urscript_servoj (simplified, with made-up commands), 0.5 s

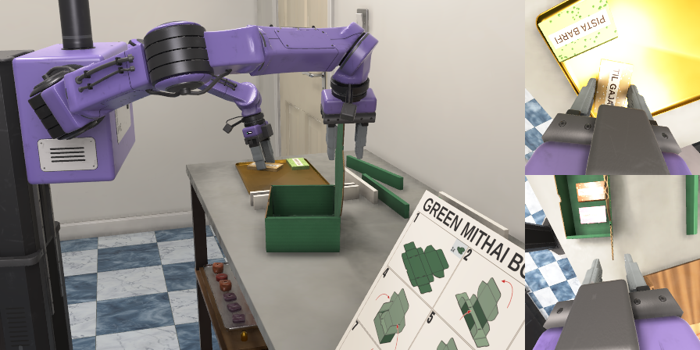R joints 117 42 64 82 -28 -90 -30, 575 -188 235, 0 31 -95, 100 -1 0, 43. L joints 140 85 16 88 -60 -62 -17, 466 546 22, 23 -12 -97, -46 -89 0, 59. Torso joints 757. Base. Camera 347 -1395 539, 5 96 -27, 100 -6 -3
right: servoj([2.0390, 0.7358, 1.1204, 1.4346, -0.4878, -1.5761, -0.5265])
right: rq_move(138)
left: servoj([2.4470, 1.4919, 0.2715, 1.5296, -1.0422, -1.0775, -0.2896])
left: rq_move(96)
set_torso([0.757])
set_base([0.000, 0.000, 0.0000])

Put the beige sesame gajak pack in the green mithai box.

right: servoj([2.0410, 0.7388, 1.1203, 1.4391, -0.4888, -1.5754, -0.5253])
left: servoj([2.5908, 1.6383, 0.3502, 1.5893, -1.1284, -1.3398, -0.1389])
left: rq_move(113)
set_base([0.000, 0.000, -0.0003])
